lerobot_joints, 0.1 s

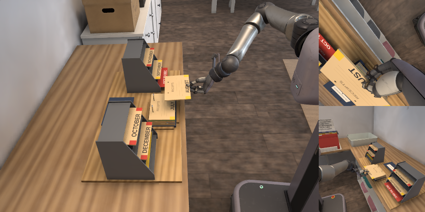R joints 85 75 62 131 14 50 85, 478 -201 874, 99 10 -11, -11 -2 -99, 0, tips 13 33 104, 21 44 105, 8 44 104, -9 36 47. Torso joints 766. Base. Camera 433 758 1561, 15 -76 -64, -99 -14 -6
{"j1.pos": 85.3, "j2.pos": 75.0, "j3.pos": 61.5, "j4.pos": 131.2, "j5.pos": 13.9, "j6.pos": 50.0, "j7.pos": 84.8, "grip.pos": 0, "thumb_x.pos": 13.3, "thumb_y.pos": 33.3, "thumb_z.pos": 104.1, "index_x.pos": 20.6, "index_y.pos": 44.4, "index_z.pos": 104.7, "middle_x.pos": 7.5, "middle_y.pos": 44.4, "middle_z.pos": 104.3, "ring_x.pos": -8.7, "ring_y.pos": 36.5, "ring_z.pos": 46.8, "t1.pos": 765.9, "forward.pos": 0.0, "left.pos": 0.0, "turn_left.pos": 0.0}

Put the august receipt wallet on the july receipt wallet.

{"j1.pos": 81.1, "j2.pos": 65.1, "j3.pos": 62.8, "j4.pos": 131.4, "j5.pos": 9.8, "j6.pos": 58.4, "j7.pos": 92.9, "grip.pos": 0, "thumb_x.pos": 15.4, "thumb_y.pos": 55.0, "thumb_z.pos": 93.7, "index_x.pos": 18.2, "index_y.pos": 36.4, "index_z.pos": 101.4, "middle_x.pos": 4.6, "middle_y.pos": 35.0, "middle_z.pos": 99.6, "ring_x.pos": -8.7, "ring_y.pos": 36.5, "ring_z.pos": 46.7, "t1.pos": 765.3, "forward.pos": 0.2, "left.pos": 0.0, "turn_left.pos": 0.0}
